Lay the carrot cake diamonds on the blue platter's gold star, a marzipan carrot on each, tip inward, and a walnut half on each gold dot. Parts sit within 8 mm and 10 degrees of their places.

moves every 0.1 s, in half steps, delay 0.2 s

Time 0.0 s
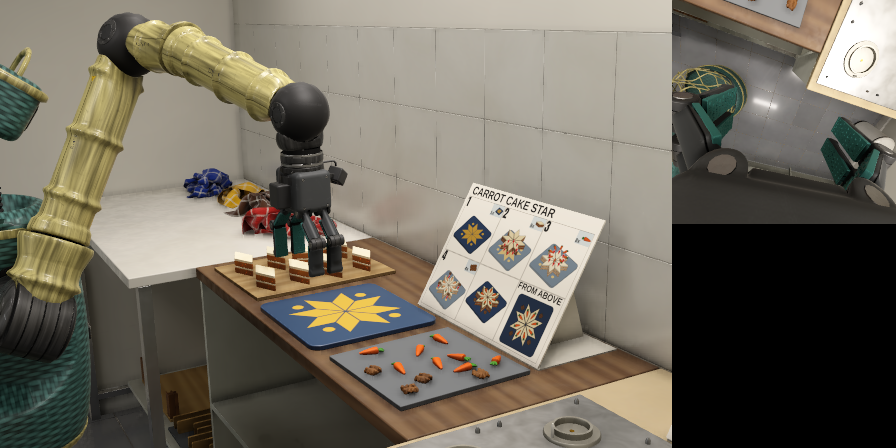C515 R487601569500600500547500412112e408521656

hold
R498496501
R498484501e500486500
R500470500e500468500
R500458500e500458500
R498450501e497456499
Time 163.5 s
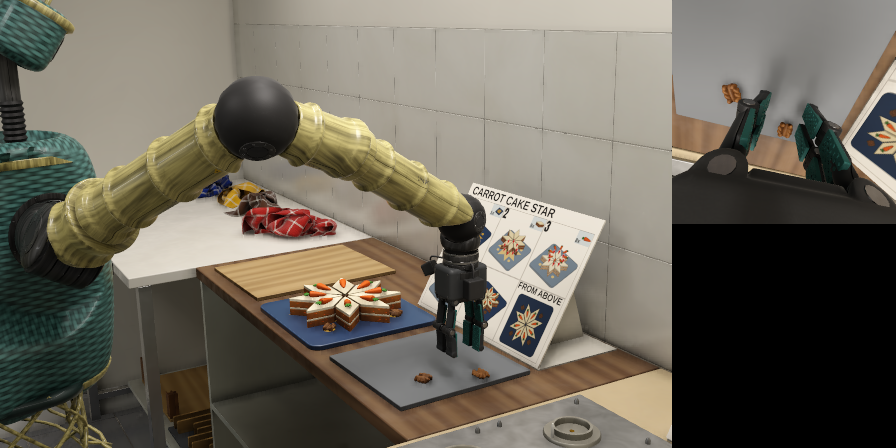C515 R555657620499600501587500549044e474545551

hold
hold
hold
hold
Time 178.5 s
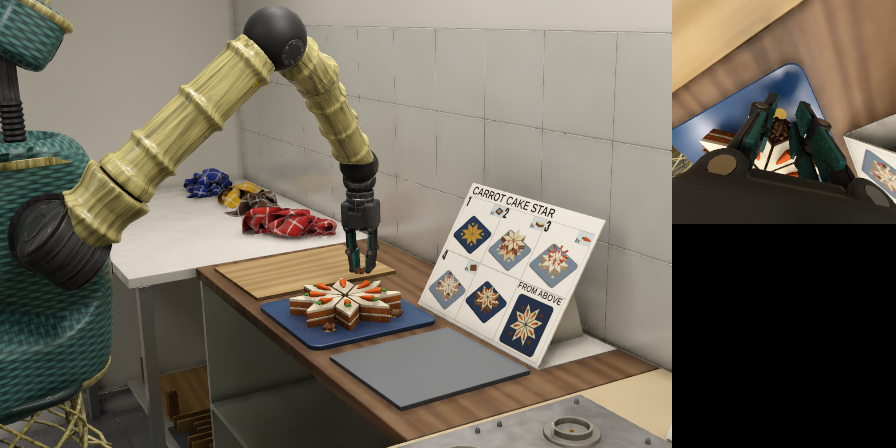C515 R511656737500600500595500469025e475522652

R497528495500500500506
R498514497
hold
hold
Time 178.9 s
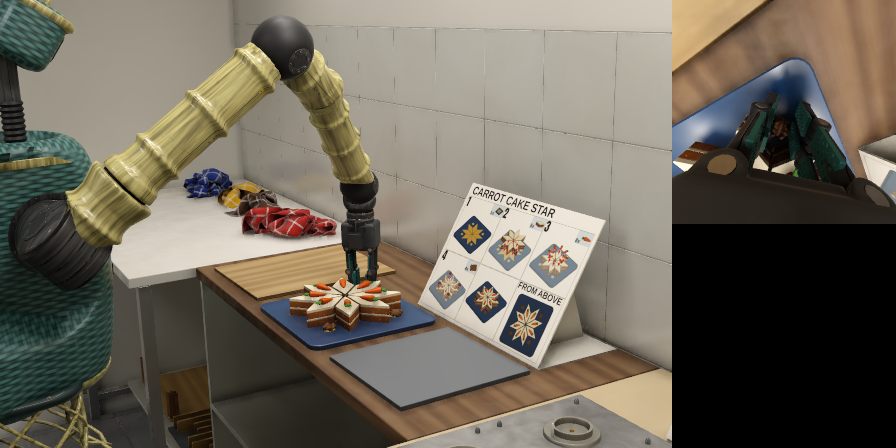C515 R511665736500600500595500469031e477525655

hold
hold
R501484502
R500468504e496490489
R501454506e493484483
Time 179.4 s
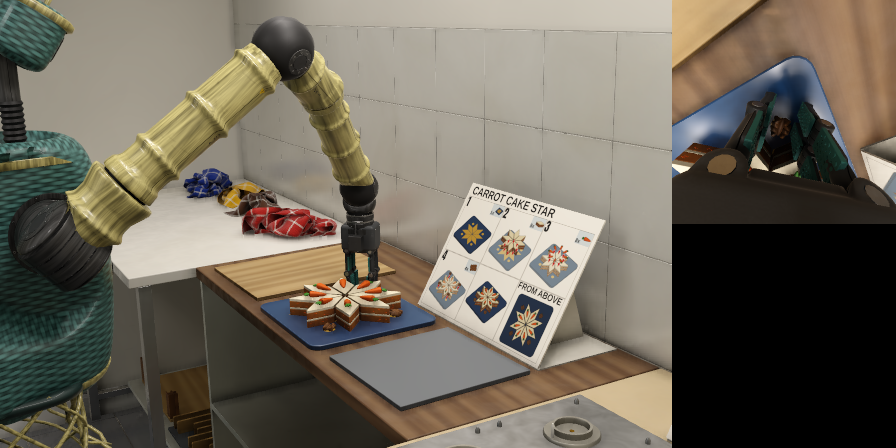C515 R511664736500600500595500469031e477524654

R500444504e487478482
R498426501e480468472
R494410494500500500540e475460464
R490398483500500500540e470452451
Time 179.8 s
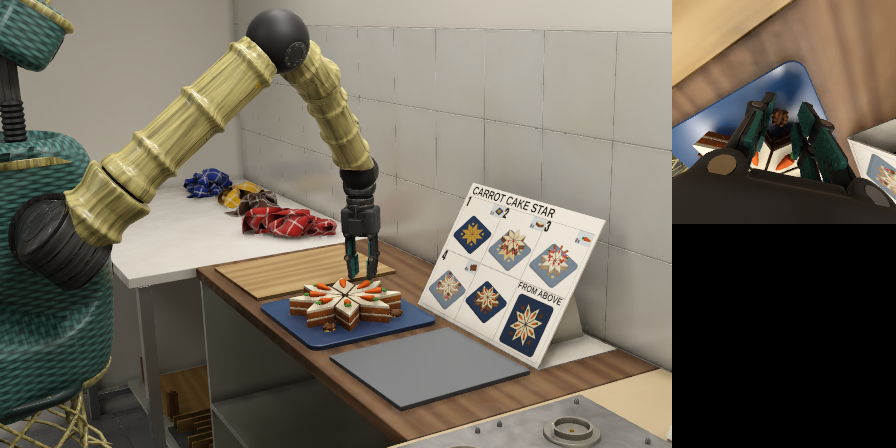C515 R511652737500600500595500469031e474519649

R486396471500500500540e466450444
R481398463498502501536e462452437
R478402453e460452430
R469416437e459454420
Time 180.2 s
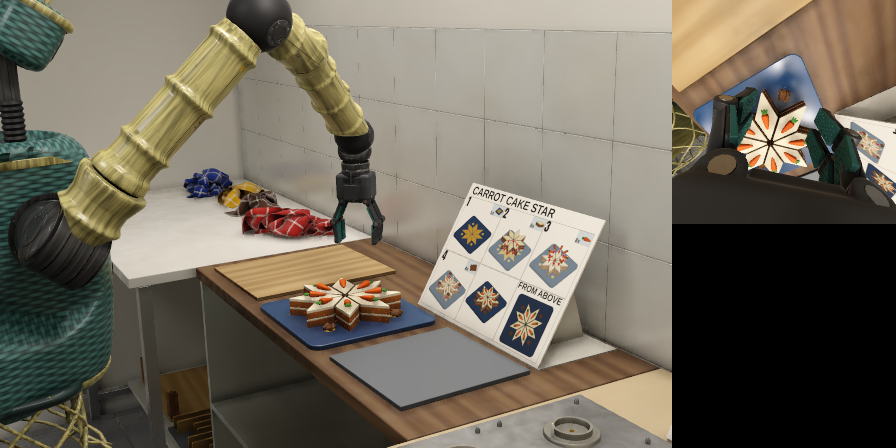C515 R508630731500600500595500468086e466508637

R464434424
R458458418
R460478422
R471492441
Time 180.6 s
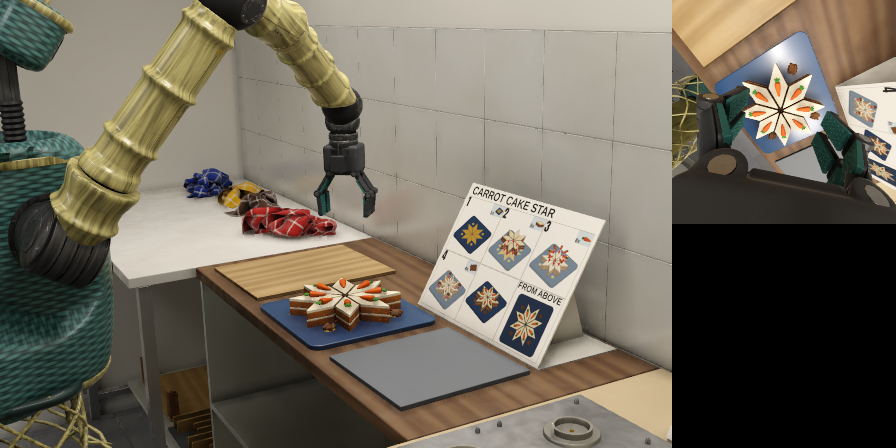C515 R501615715500600500595500468091e457499619

R479500459
R489502481
R497502495
hold
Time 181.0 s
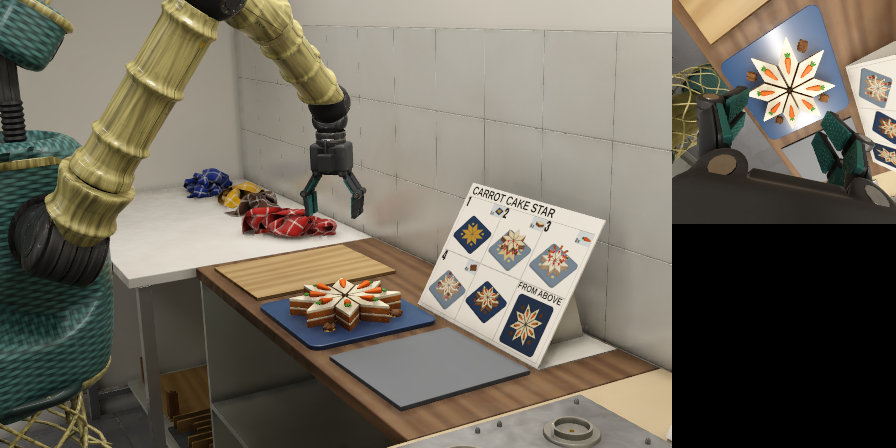C515 R496614706500600500595500468091e453496610

hold
hold
hold
hold
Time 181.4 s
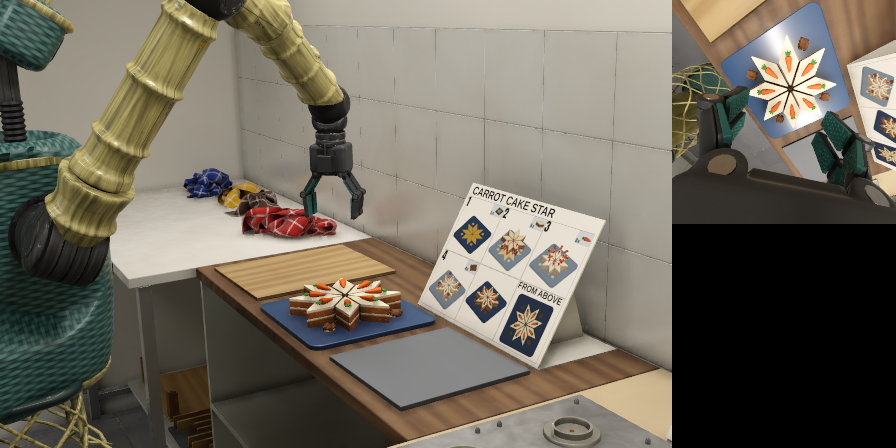C515 R496614705500600500595500468091e453496610

hold
hold
hold
hold
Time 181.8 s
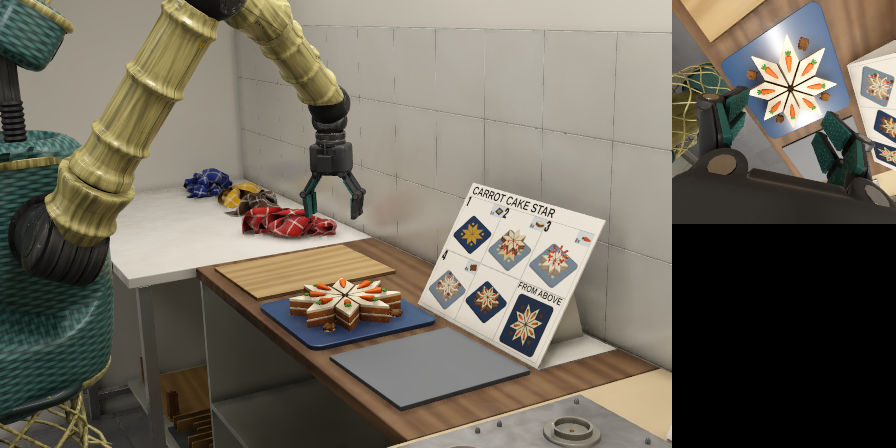C515 R496614705500600500595500468091e453496610

hold
hold
hold
hold
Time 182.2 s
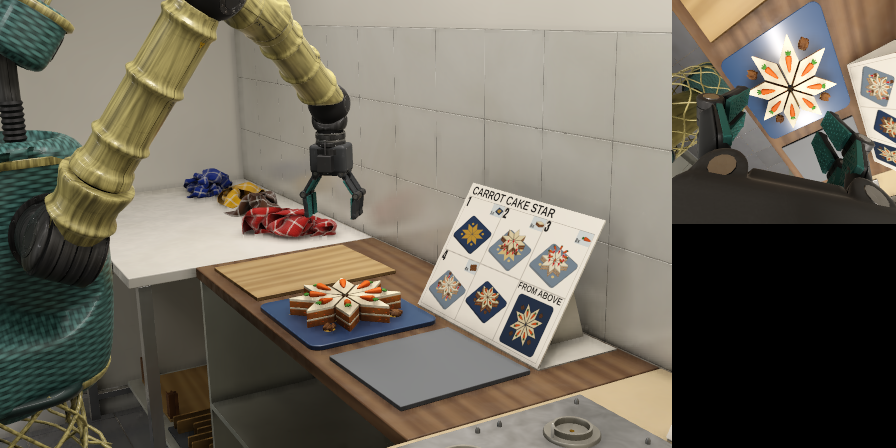C515 R496614705500600500595500468091e453496610

done
